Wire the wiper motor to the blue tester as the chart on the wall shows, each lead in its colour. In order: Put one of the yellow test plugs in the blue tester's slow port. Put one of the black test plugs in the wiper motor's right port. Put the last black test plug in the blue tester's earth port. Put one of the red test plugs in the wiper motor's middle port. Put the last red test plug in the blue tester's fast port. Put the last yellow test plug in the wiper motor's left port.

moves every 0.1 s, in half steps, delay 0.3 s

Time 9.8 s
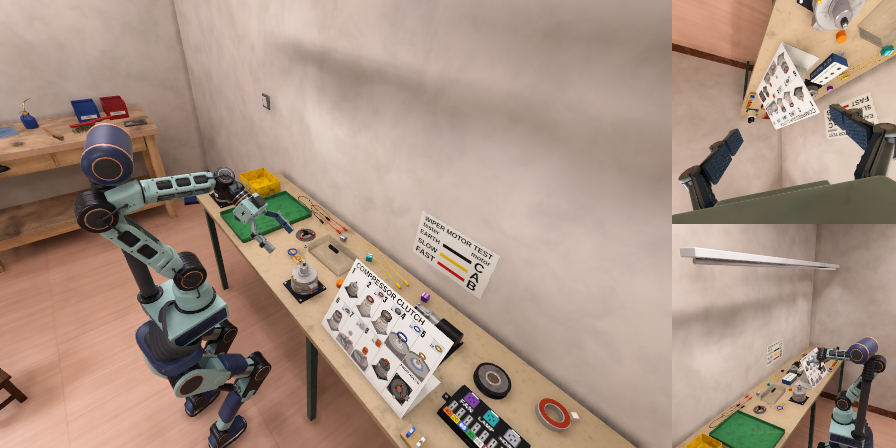C536 R463672459572560465530519593138e345628429

hold
R500496500
R500488500e500488500
R500474500e500472500
R500464500e500462500
R500454500e500458500
R500450500e500458500
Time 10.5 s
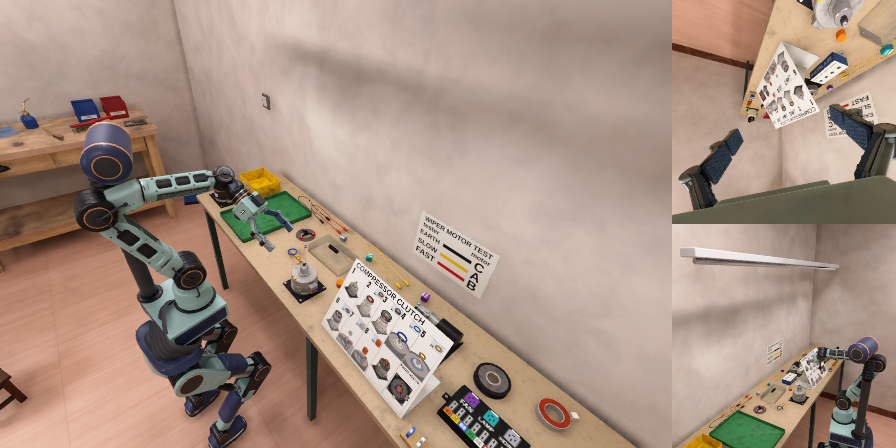C536 R463670459572560465530519593138e345627429

R500454500e500458500
R500458500e500460500
R500460500e500460500
R500462500e500460500
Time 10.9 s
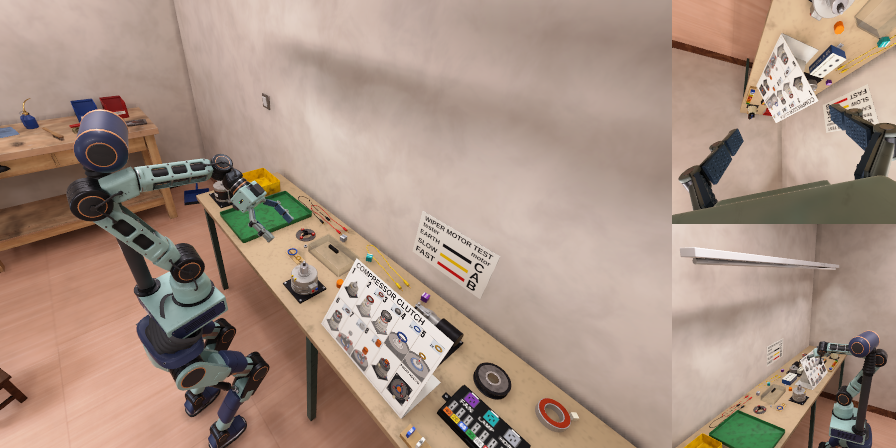C536 R463660459572560465530519594138e345618429

R500460500e500458500
R500460500e500458500
R500458500e500460500
R500460500e500460500
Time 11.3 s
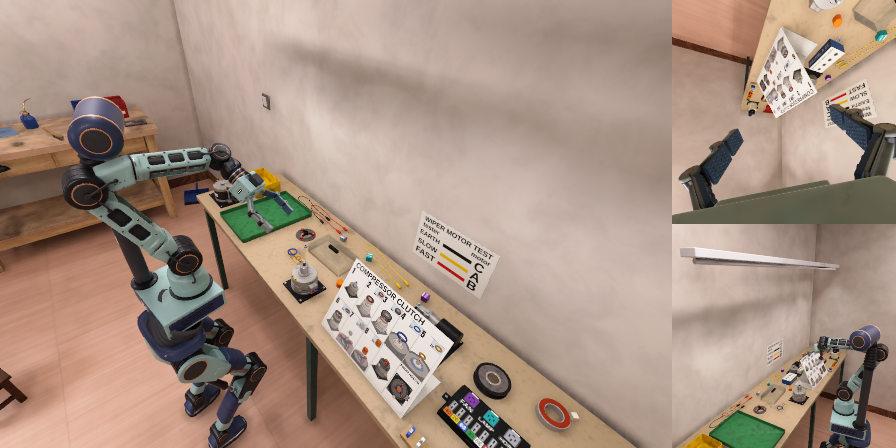C536 R463651459572560465530519593138e345609429

R500462500e500460500
R500462500e500460500
R500460500e500460500
R500464500e500458500
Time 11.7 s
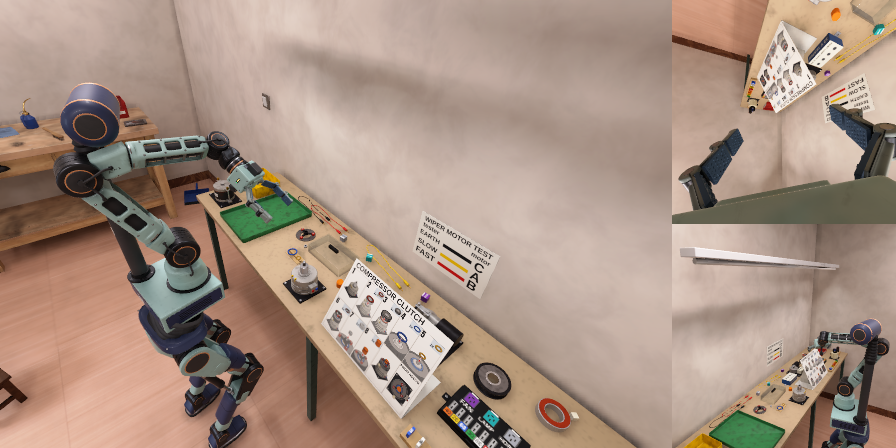C536 R463642459572560465530519593138e345600429

R500476500e501460502
R500488500
hold
hold
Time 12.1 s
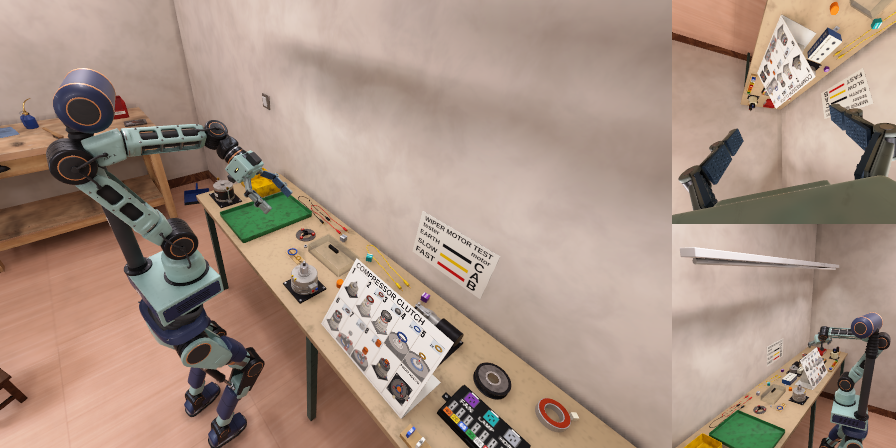C536 R463633459572560465530519593138e345591429

hold
hold
hold
Re511498488
Re522500475
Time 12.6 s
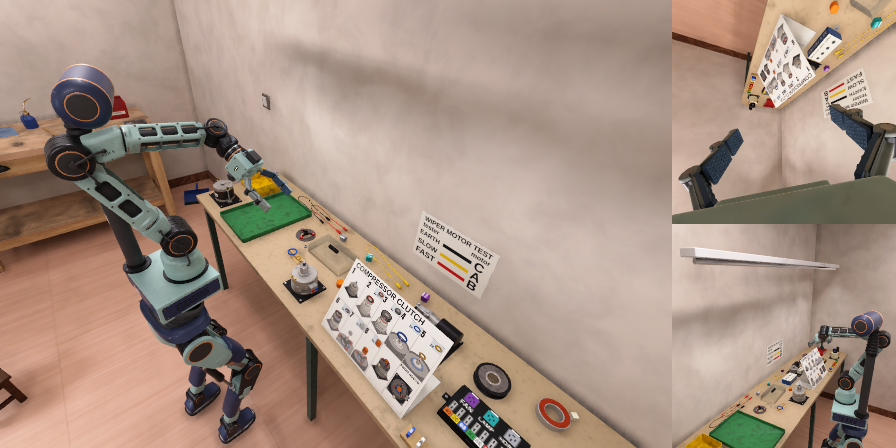C536 R463633459572560465530519593138e345588429

Re524500474
hold
hold
hold
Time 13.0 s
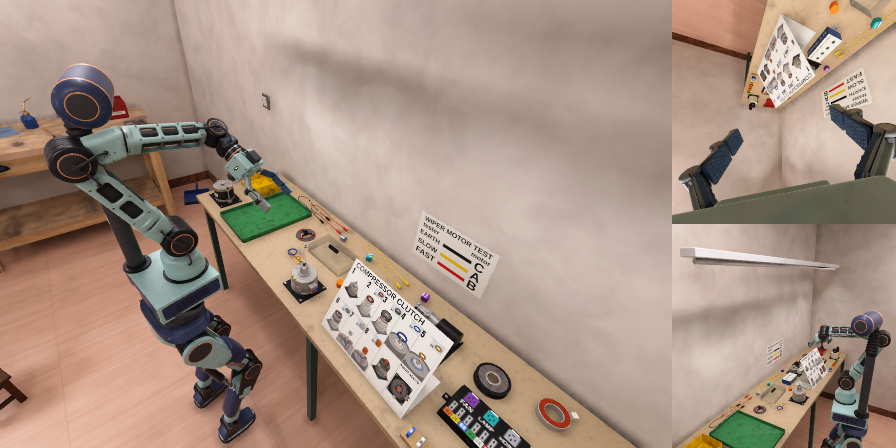C536 R463633459572560465530519593138e347588426

B502499497
B512493485
B525484468
B534477455
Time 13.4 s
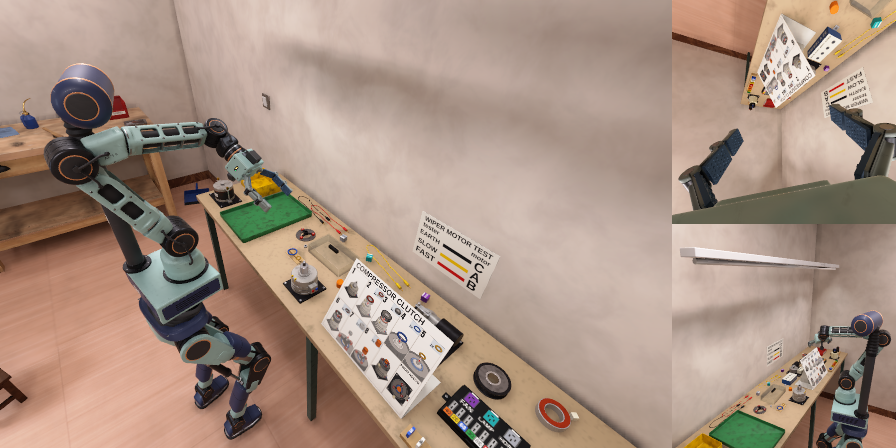C536 R463633459572560465530519593138e348588425

B536476451
B530480460
B517489477
hold
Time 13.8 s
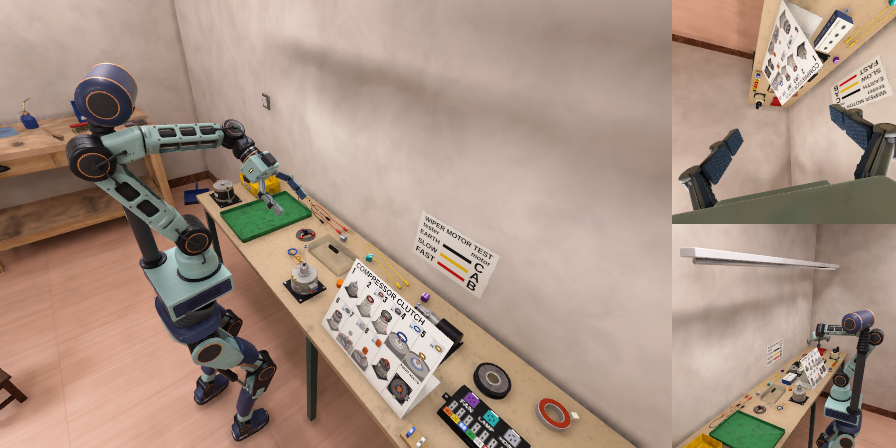C536 R477633453568560457540519590138e357588429

hold
hold
hold
hold
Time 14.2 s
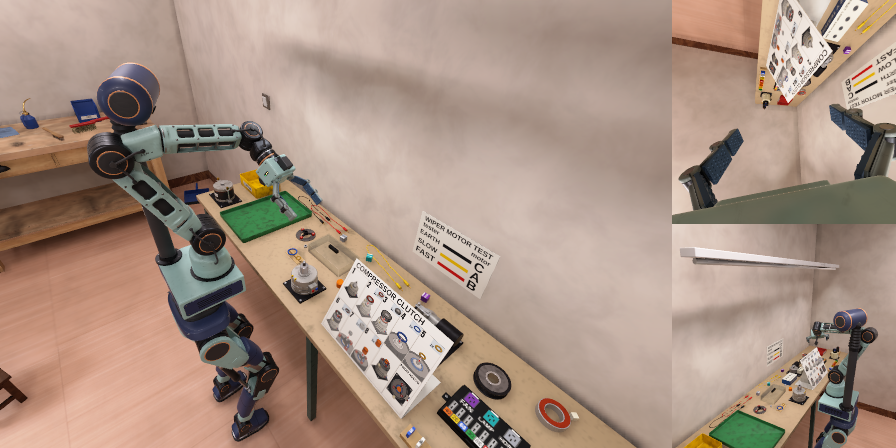C536 R484633448565560453545519587138e366588433

hold
hold
Re510500486
Re520502472
Re523504467
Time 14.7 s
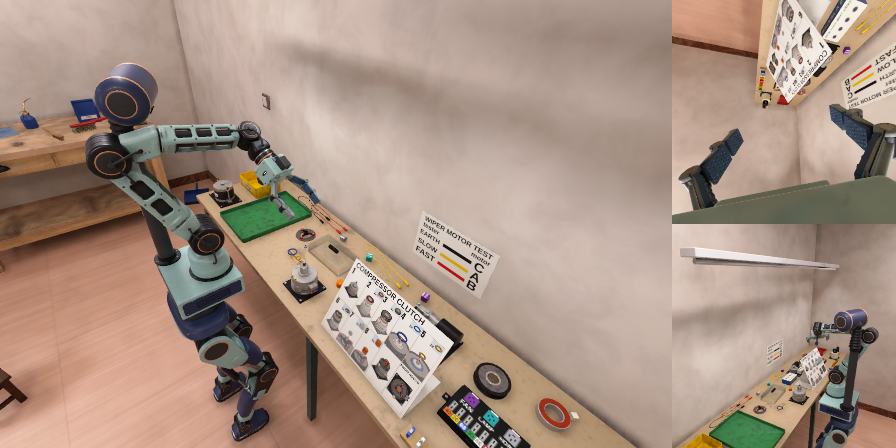C536 R484633448565560453545519587138e365588433

Re526504468
Re525502469
R505504504500500500460e529498478
R519522514501504502460e534486508
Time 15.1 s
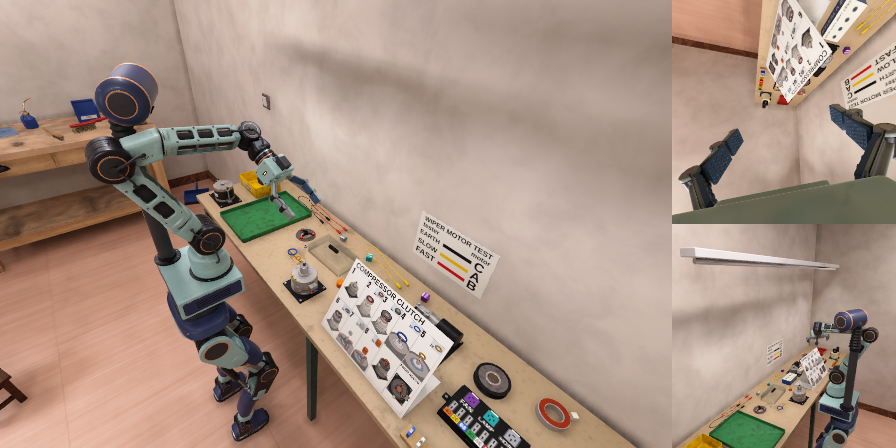C536 R484633448565560454545519587138e368589428

R537540526502506503460
R555554538503508505460
R564566544505510504460
R568572546505510504460e581468583
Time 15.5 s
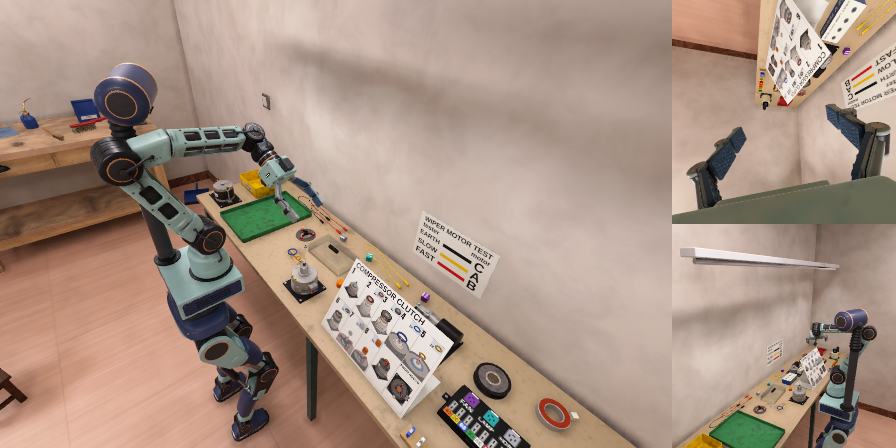C536 R487636450564561453546519587125e375588425

R566572547507508503460e589476580
R566572547507508503460e579484591
R563572546507508503470
R564574548506508501500
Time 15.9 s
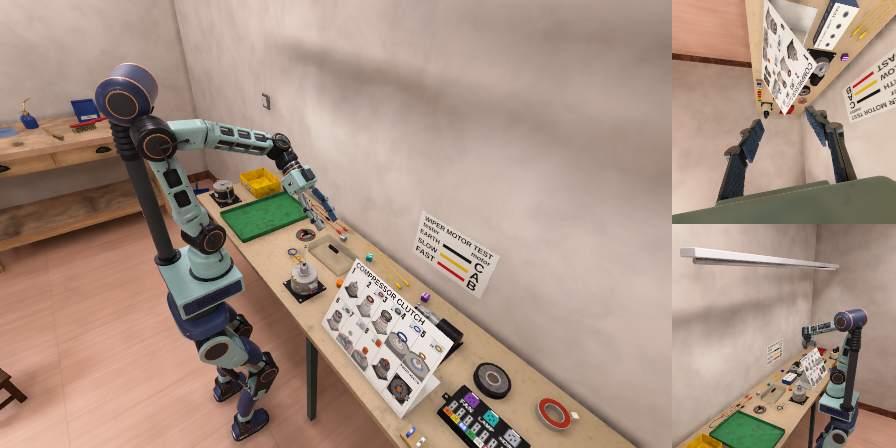C536 R499648458559564450551518584075e390580442

R563574546506508501500
R563576546506508501500
R562576545506508501500
R561576543504508499500
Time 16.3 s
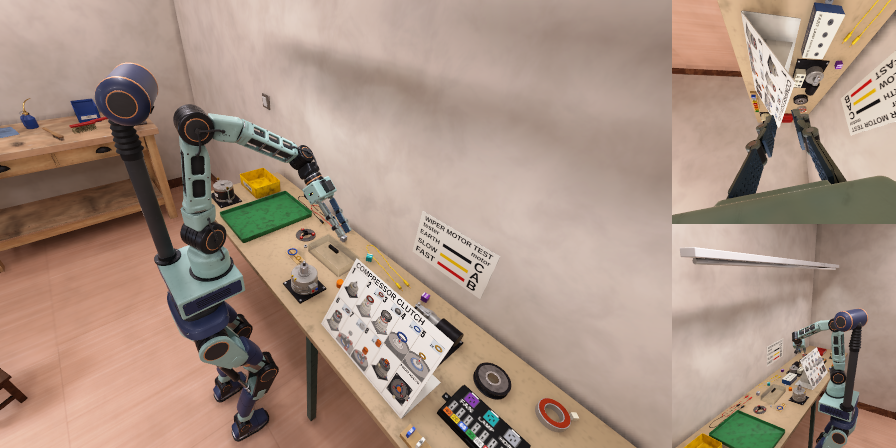C536 R515666470553567449558516580031e407578465

R559576544506508498500
R559578547506506498500
R559580544506506498500
R559580544504508499500
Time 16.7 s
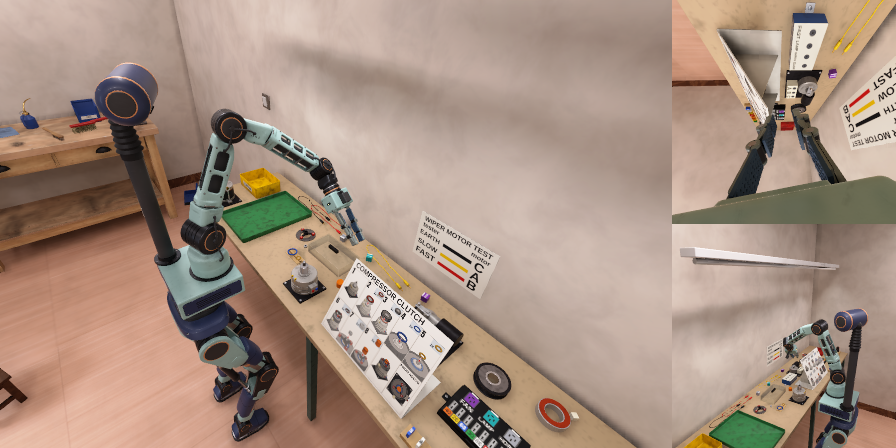C536 R527680478549569447563514577031e424586487

R558580545505508497500
R557578544505508497500
R557582544505508497500
R557584544505506497500
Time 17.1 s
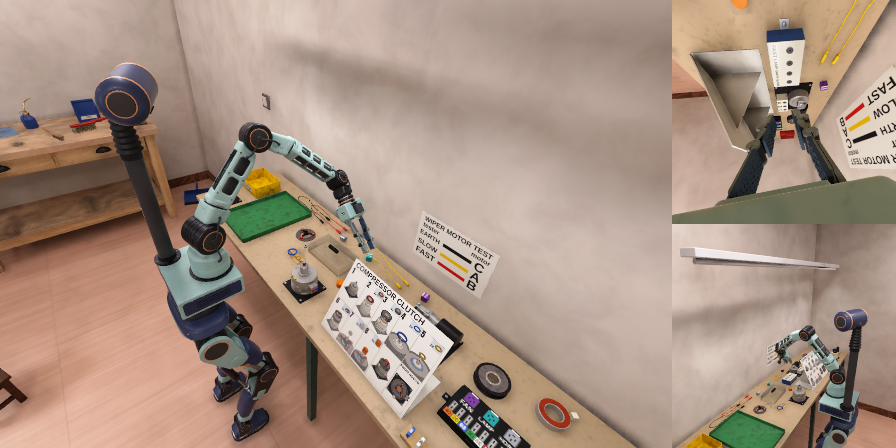C536 R542700489545571446568511572030e439600502

R553582542504506495500
R551580543504506495500
R551584543505506494500
R550586541505506494500
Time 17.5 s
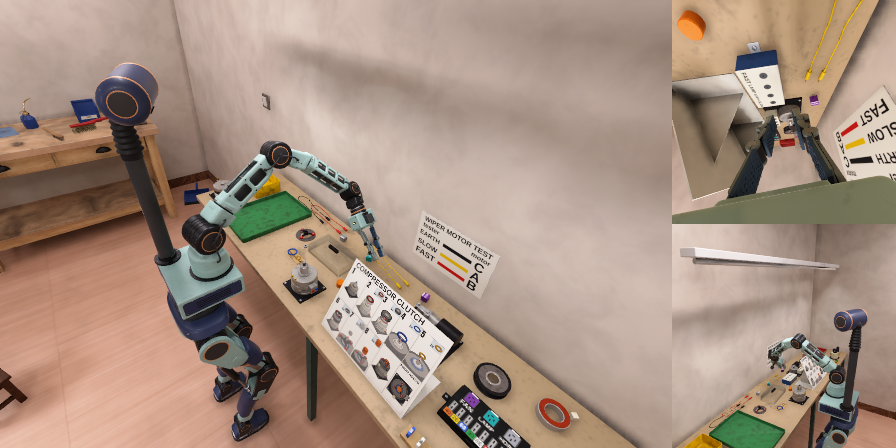C536 R554718498543571445573508568031e453618511

R546580536505506494500
R538564530505504494500
R525544522504502495500
R512522511
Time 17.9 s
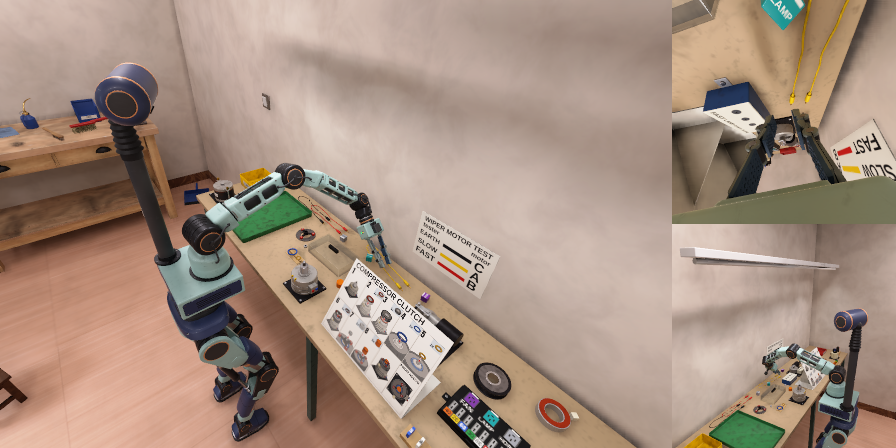C536 R565736507543571444577503563031e464641515

hold
hold
hold
hold
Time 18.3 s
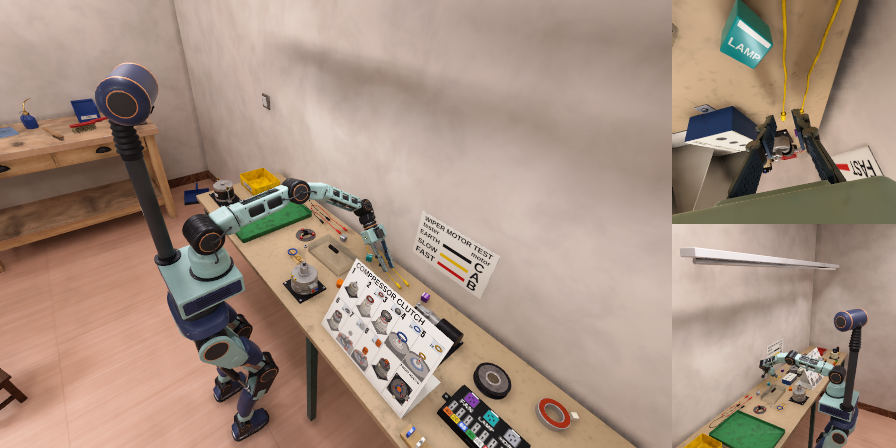C536 R569744511543571444579500562031e469656515

R510504483
R524508464500502500500
R533514449
R535516445
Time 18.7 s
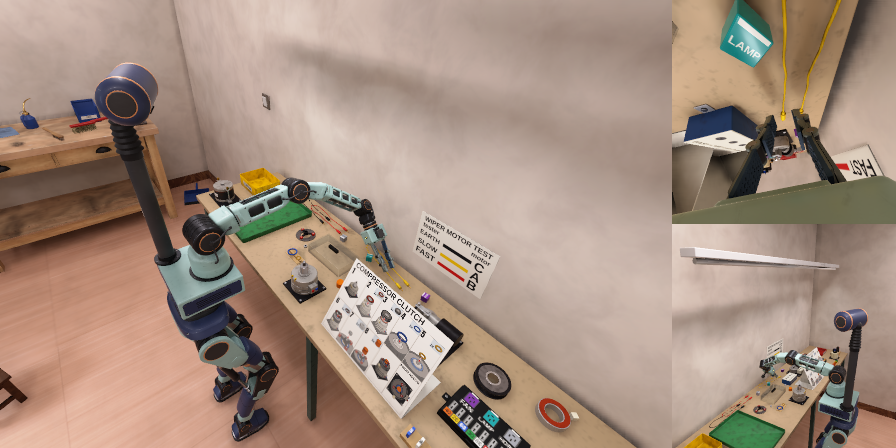C536 R570744511544571445579500562031e469656515

R530520452
R522524465
R514526481
R508524490
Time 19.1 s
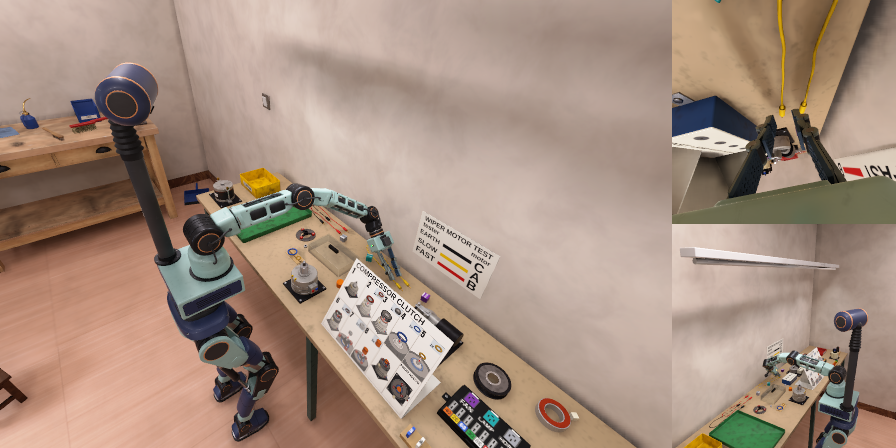C536 R577747499543571444579500561031e473659510

R504522495
R501520497
hold
R500512500500502500500
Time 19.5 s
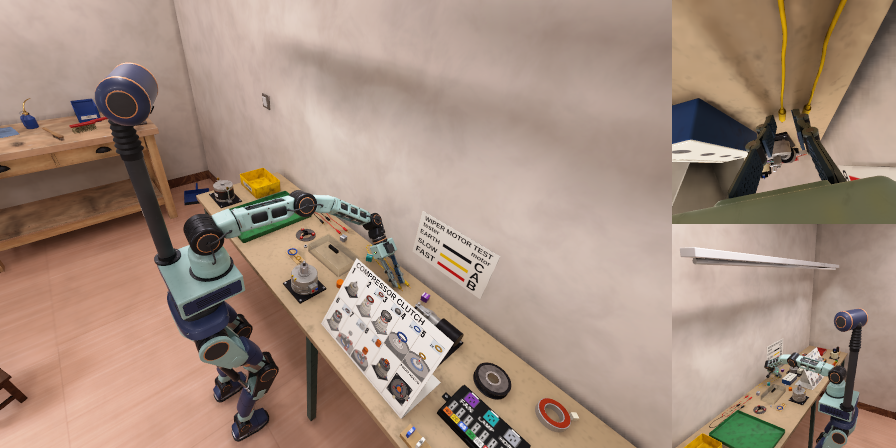C536 R579753495543571444579500561031e476664506

hold
hold
R499508498
R497504499501500502490
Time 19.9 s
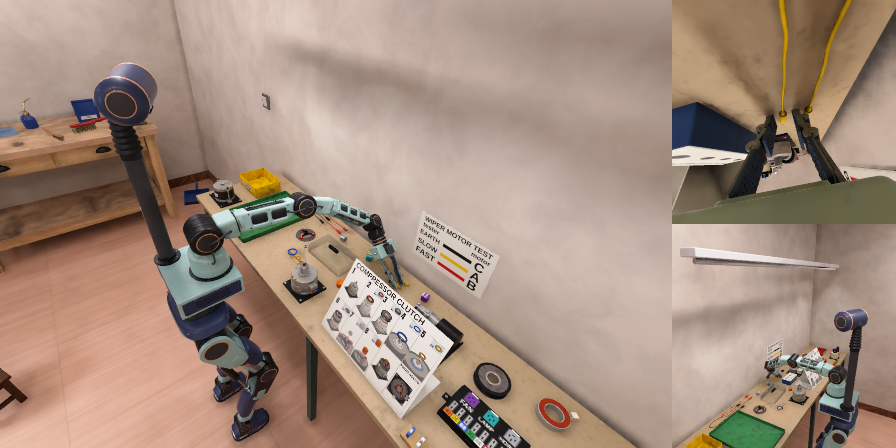C536 R579753495543570443580500560031e476666506

R498504501501500502490
R498504501500500500472
R499502498500500500500
hold
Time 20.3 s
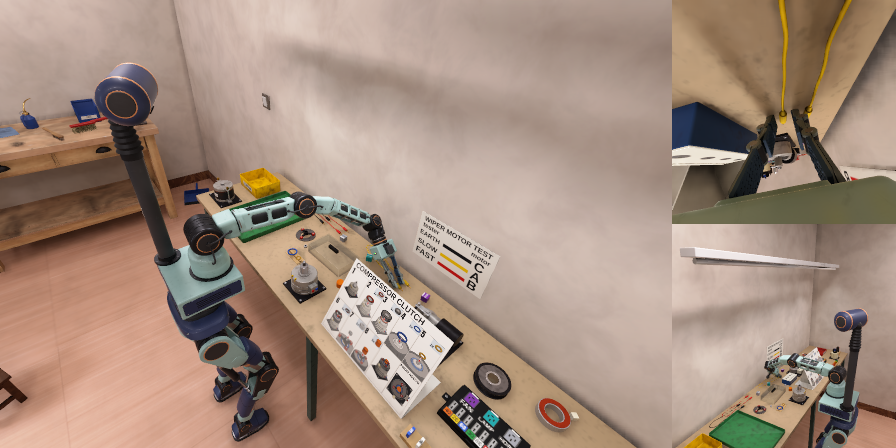C536 R579753496543570443580500561024e476666506

R500502500
hold
hold
R500498500
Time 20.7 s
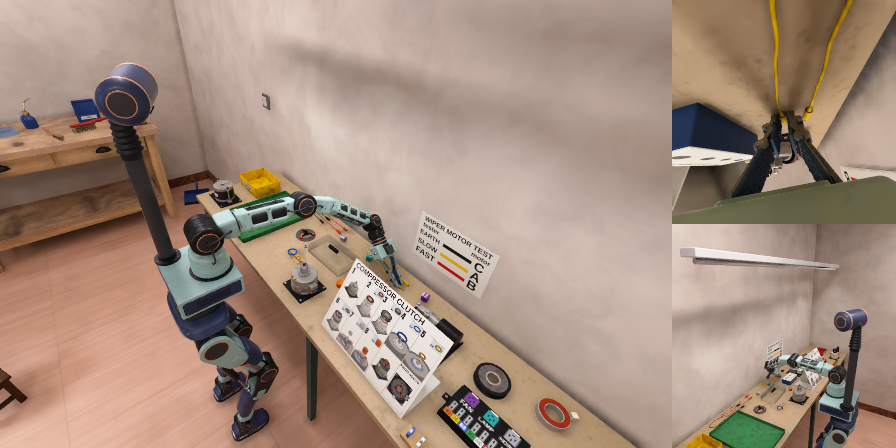C536 R579753495543570443580500561012e476666506

R498480501503500501500
R498456501504502499500
R500432500509510496500
R502426496513520491500
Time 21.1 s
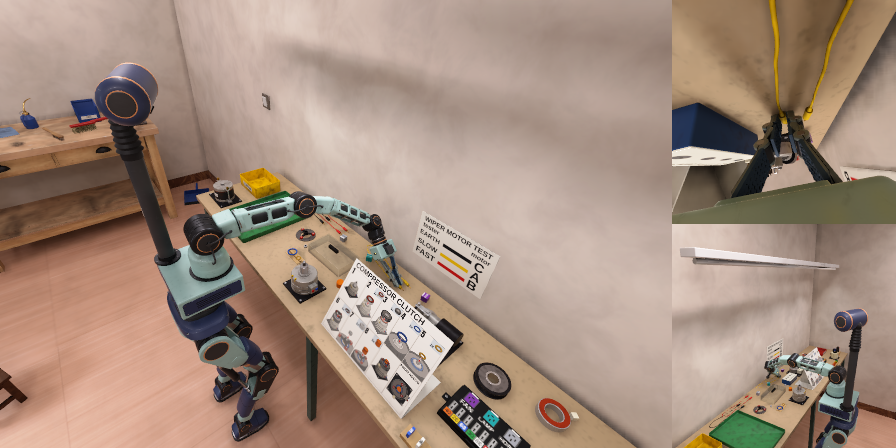C536 R579753495543570443580500561012e476666506

R504426492517526489500
R503436491518528488500
R503442491520528486500
R503448491520528486500
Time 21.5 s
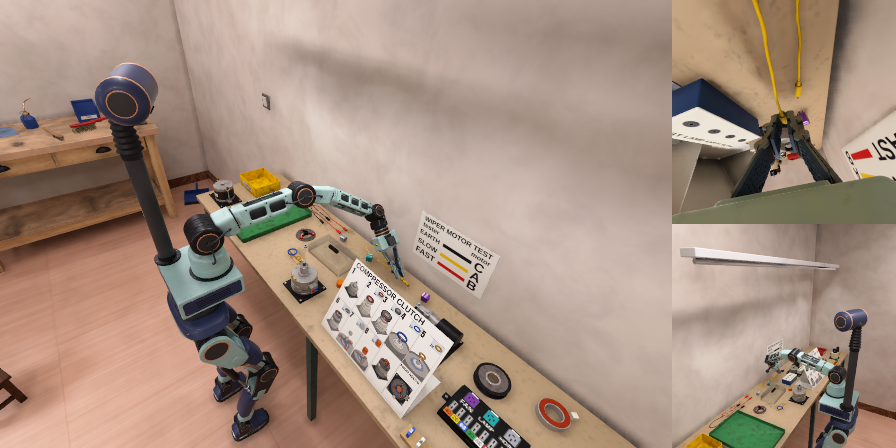C536 R579739495541573445585491552012e475654506

R502450489518530488500
R504454488517530486500
R505456489517528486500
R502456489518528488500
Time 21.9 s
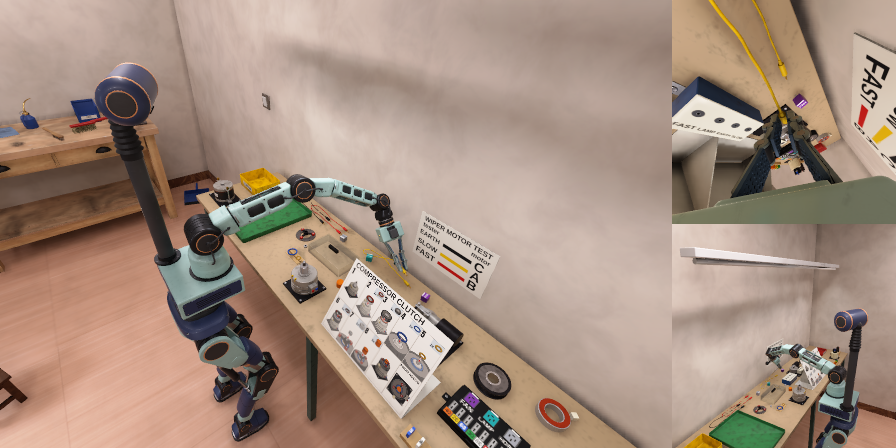C536 R580728493538577448591477533012e475646503

R504456488520528486500
R504458488520528486500
R504458488518528488500
R503460491517528486500
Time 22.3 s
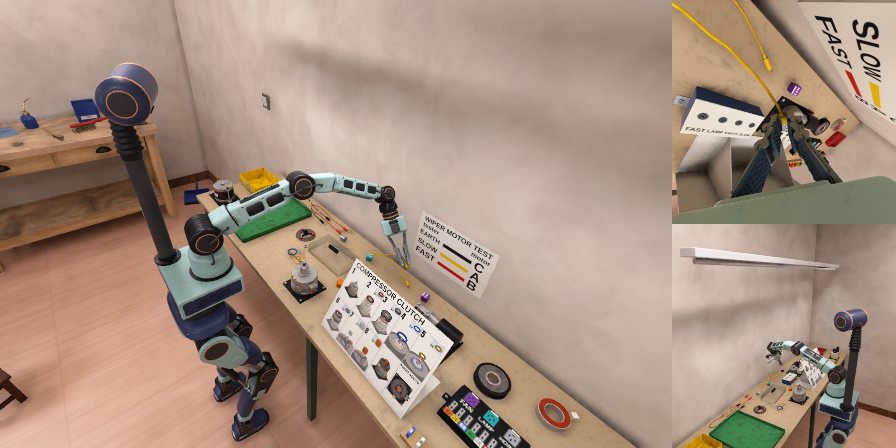C536 R580716490534580451593464506012e475641500

R503460491517528486500
R502462489518530488500
R504462488518530488500
R504462488518528488500
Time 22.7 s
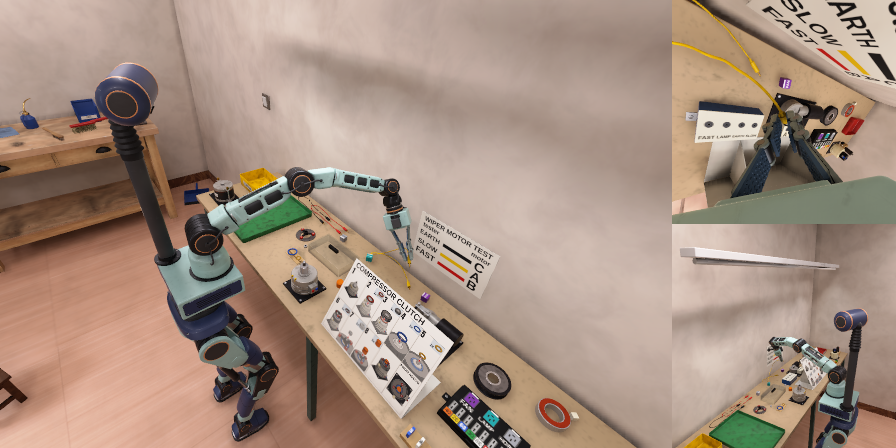C536 R581707488533583456587455480012e474635496

R502462489518528488500
R502464489517528486500
R504466488517530486500
R503470491517528489500
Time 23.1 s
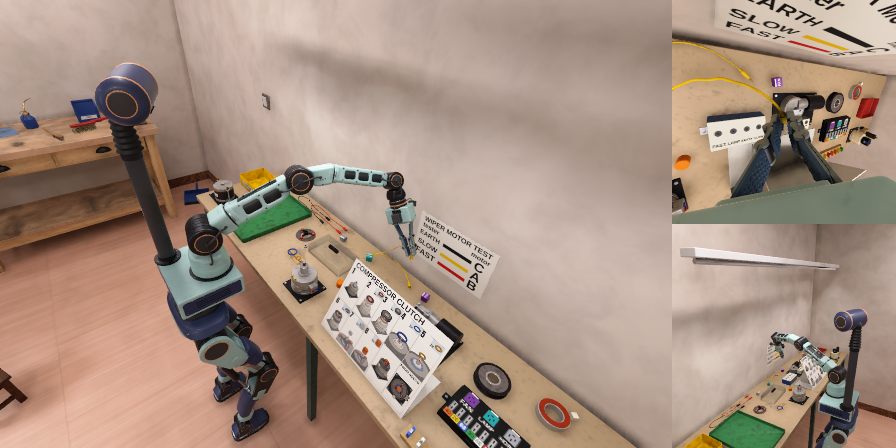C536 R582699485532586460575451455012e474632493

R502476492513522491500
R500484493510516493500
R501490497505510497500
hold
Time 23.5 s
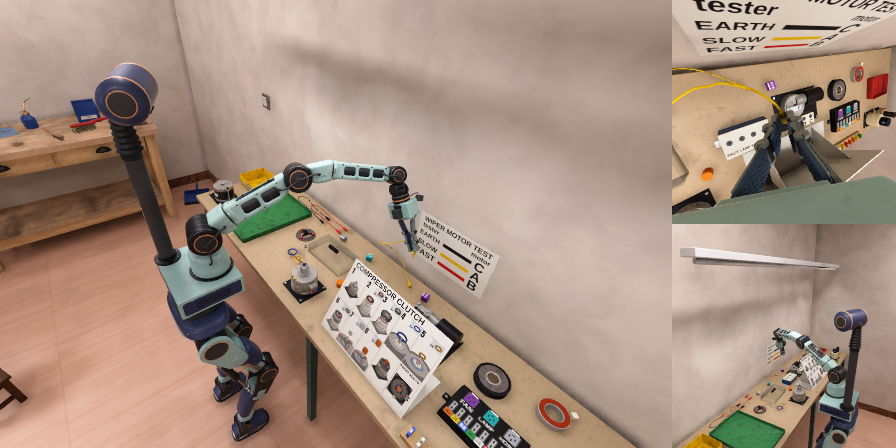C536 R582692483533588464558452435012e474628490

R500502500500500500500
R500500500
hold
hold
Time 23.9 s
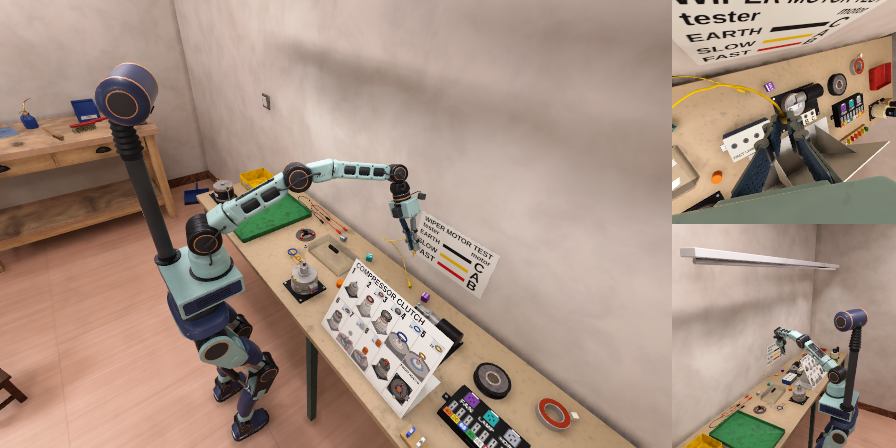C536 R582690482532588465553453430012e474627489

hold
hold
hold
R501494497505508497500
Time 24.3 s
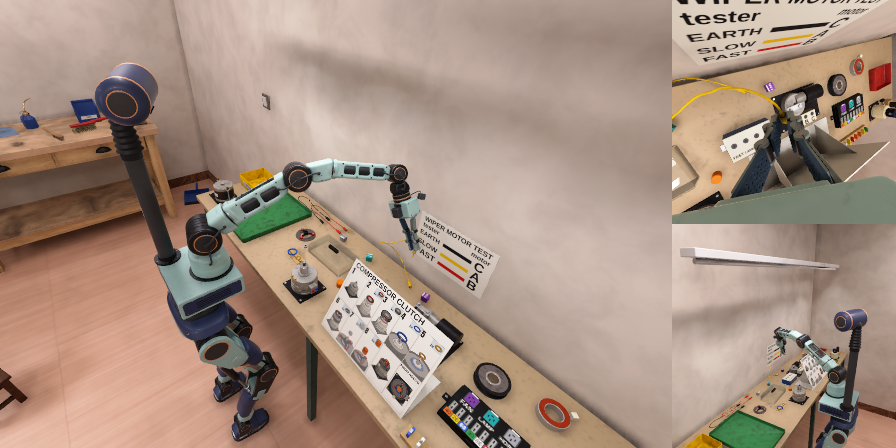C536 R582690482533588465553453430012e474627489

R501486494510516493500
R502480492513522491500
R500478490517526489500
R500482490517530489500e491488497
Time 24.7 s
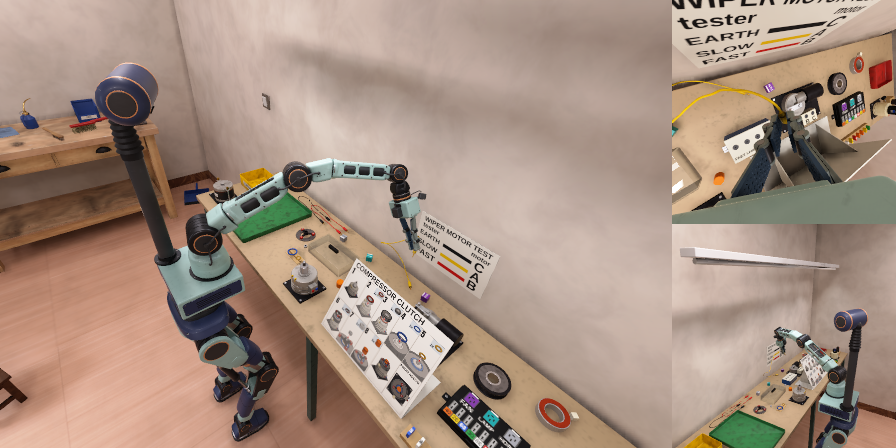C536 R582689482533588466549453426012e473627489

R500484490517530489500e493490500
R502490492517530489500
R500496493517530489500
R497506492517532489500
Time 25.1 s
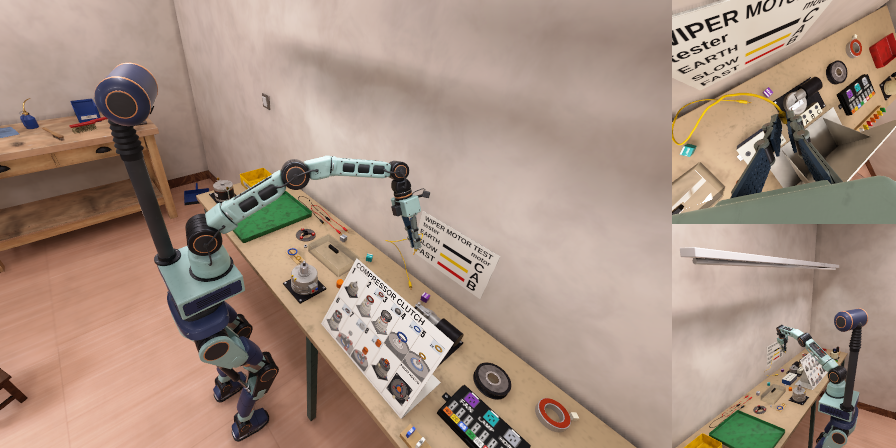C536 R582685480534589470529460413012e472624487

R495514493517530489500
R494522495515530490500
R493528493515532490500
R493534493515532490500
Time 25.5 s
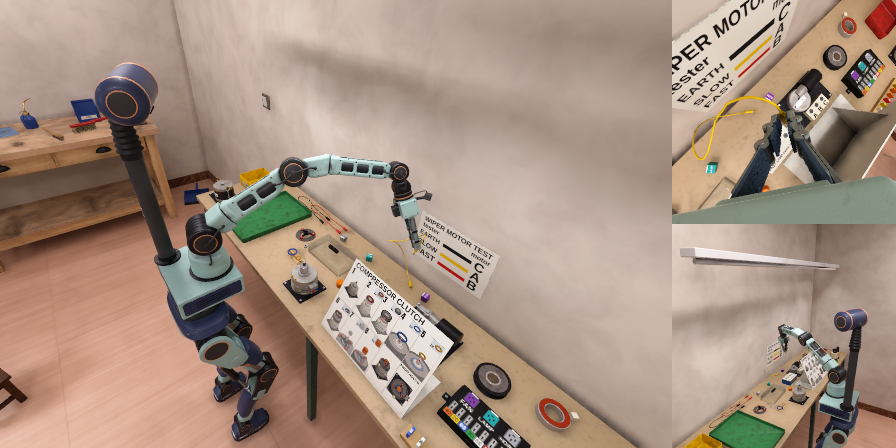C536 R582685478535590473505470405012e471621487

R488538493515530490500
R485544493514530488500
R484550491513530487500
R478562489510530483500
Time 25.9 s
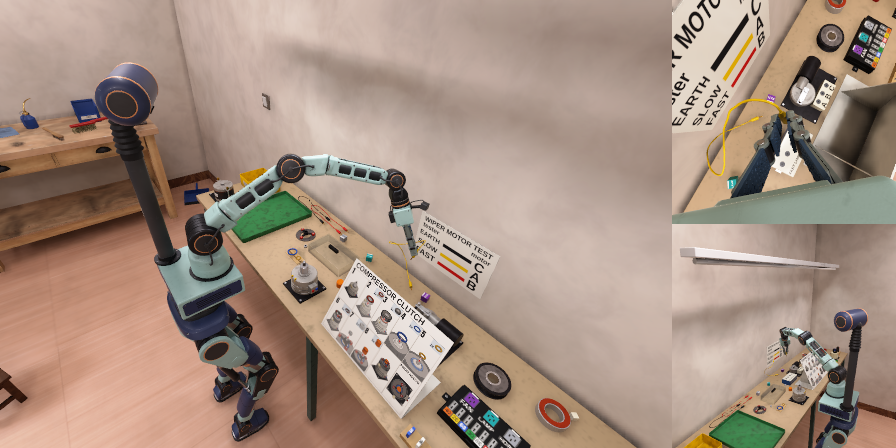C536 R580692477536590475479482404012e469619488

R473568485505528479500
R463572482500522476500
R458574478494516473500
R461568478489508476500
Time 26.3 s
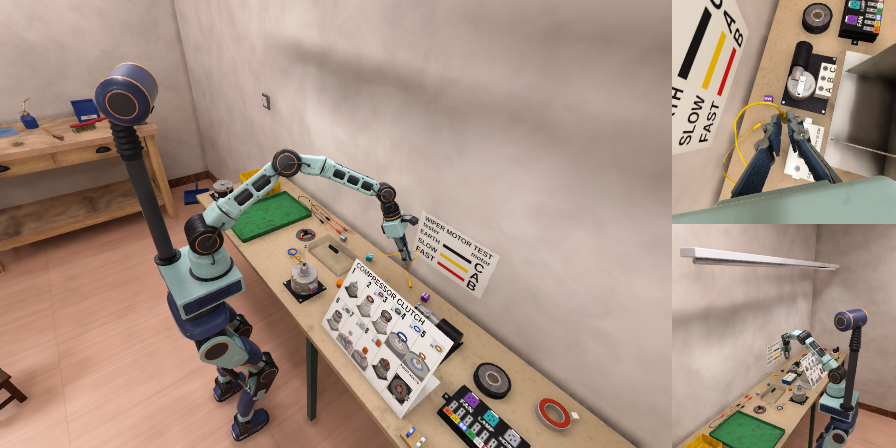C536 R576704475541588474457494410012e465616492

R466560479489504481500
R474550484493502486500
R480544489496500491500
R485540493497498495500
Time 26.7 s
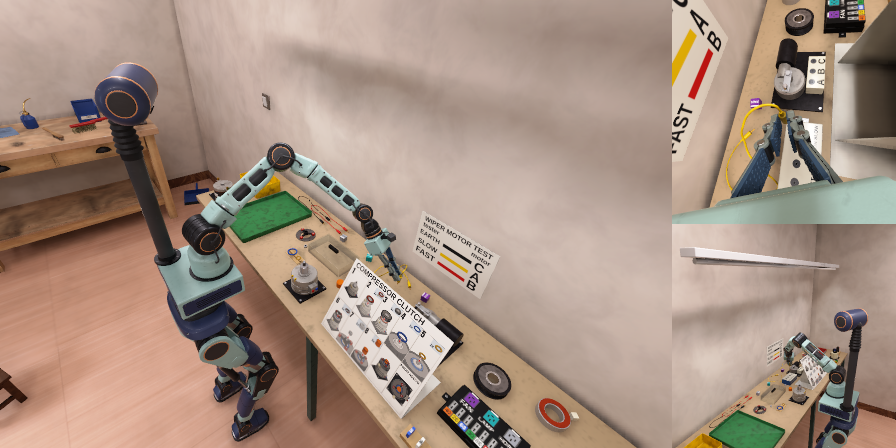C536 R568720470553577466447499415012e458618505

R485538493497500495500
R491520497498500497500
R498506501
hold
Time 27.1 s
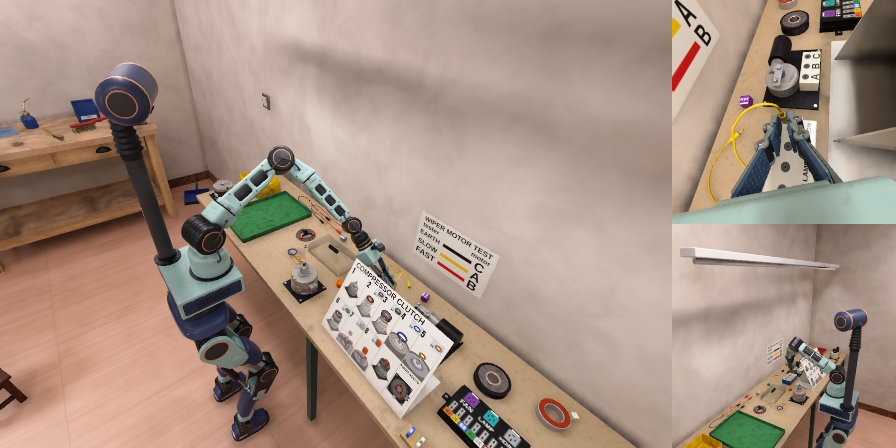C536 R564729468558573464447500415012e456625514

hold
hold
hold
hold
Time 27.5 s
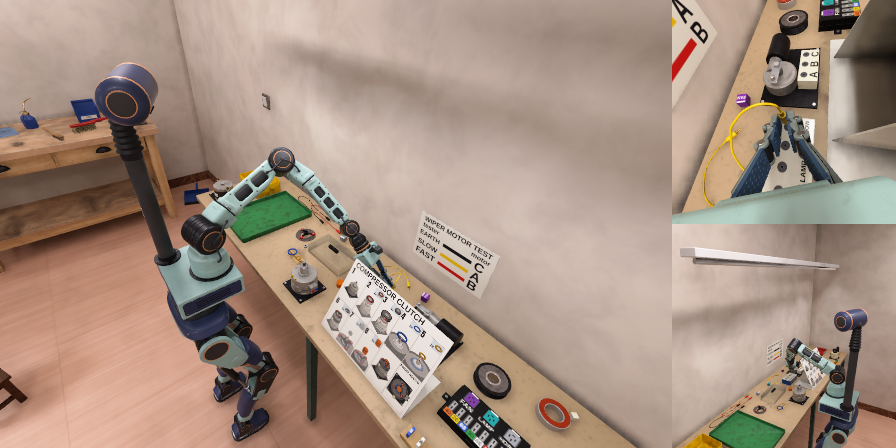C536 R563732468559571463447500415012e456628516

hold
hold
hold
hold
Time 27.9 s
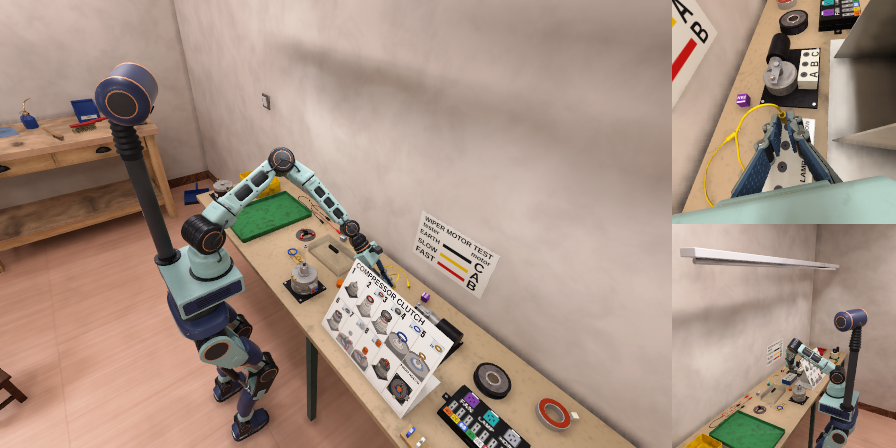C536 R563732468559572463447500415012e456628516

R497506499
R497512499
R498516501
R498516501
R500514500
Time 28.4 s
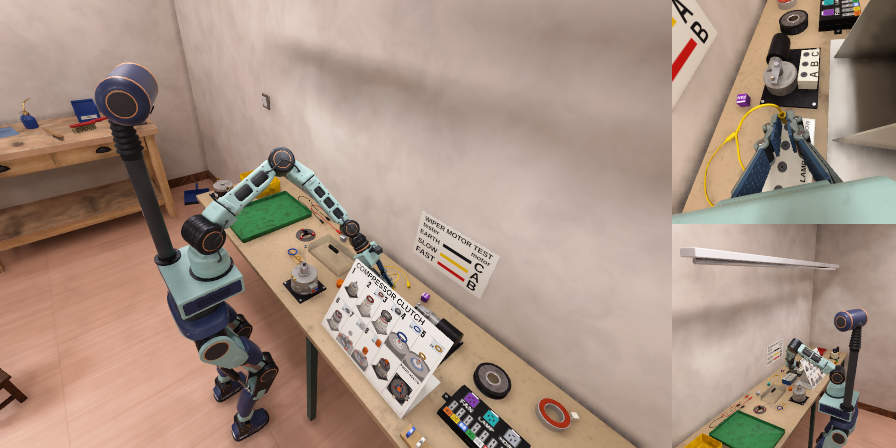C536 R563732468559571463447500415012e456628516

R500512500
R500514500
R500514500
R500510500
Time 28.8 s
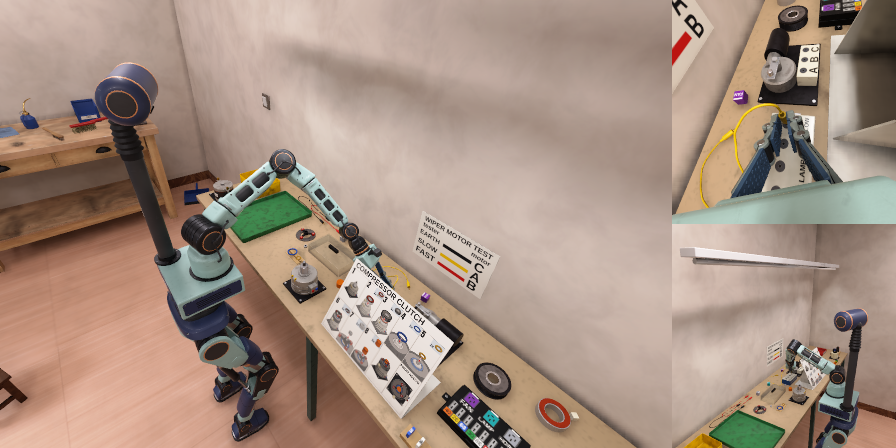C536 R563735468559571463447500415012e457630517

hold
hold
hold
R498512501
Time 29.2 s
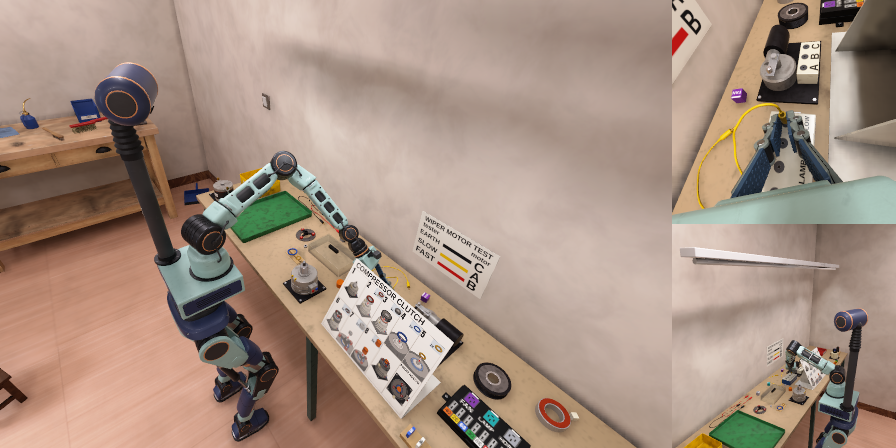C536 R563737468560571463448500415012e458632517

R498520501
R500526500
R500526500
R500532500
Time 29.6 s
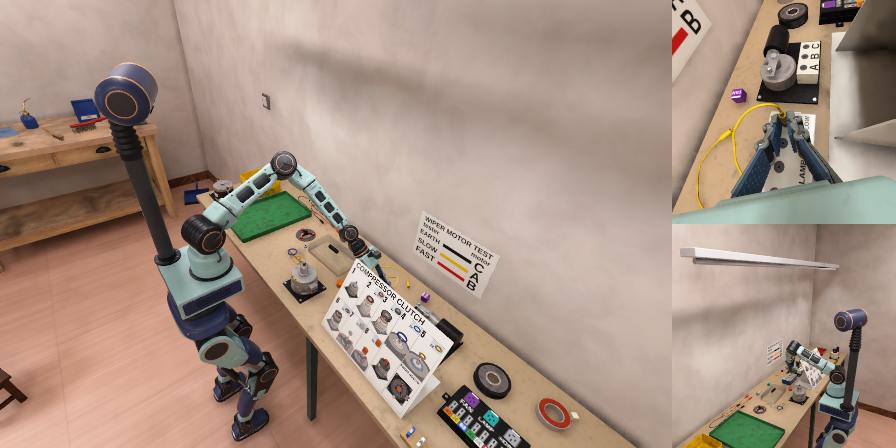C536 R563738468560571463448500415012e458632517

R500536500
R499532498
hold
hold
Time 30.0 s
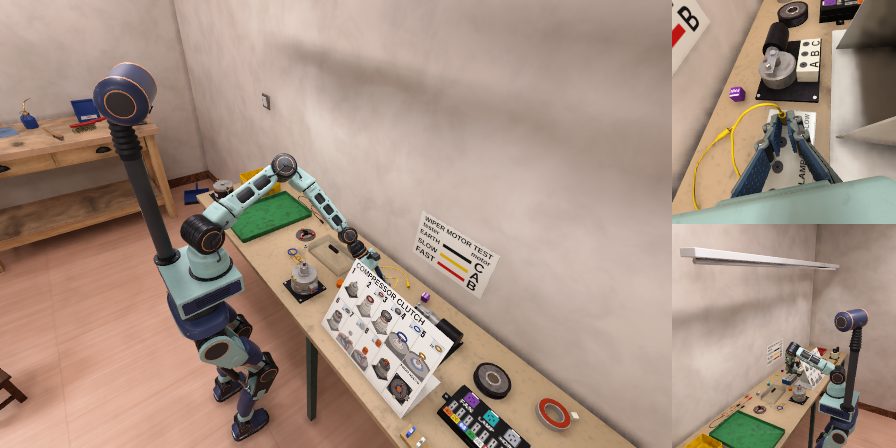C536 R563740468561570463447500415012e458635519

R499522498
R499512498
R499504498
R499496498
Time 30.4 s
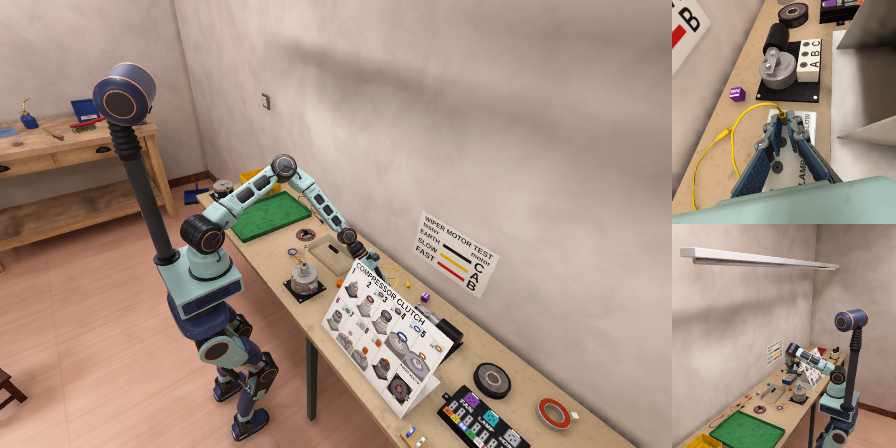C536 R563740468561569463447501415012e458636520

hold
hold
R499496498500500500511
hold
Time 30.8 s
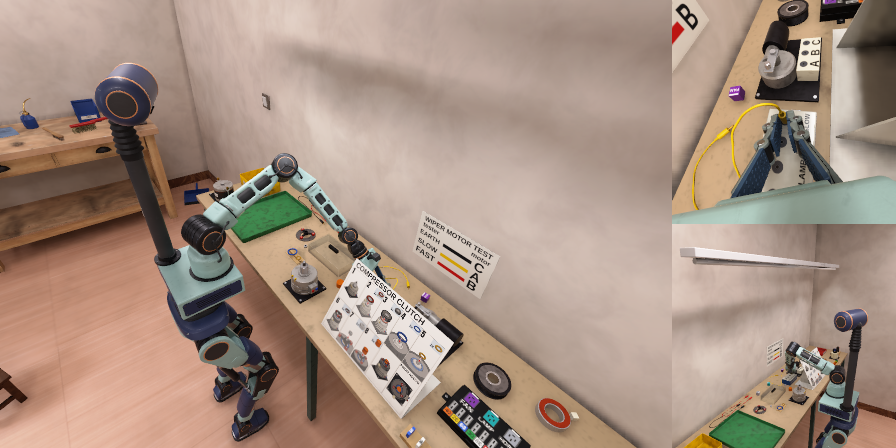C536 R563740468560571463448500415012e458634518

hold
R499500503
R498498504
R490488507
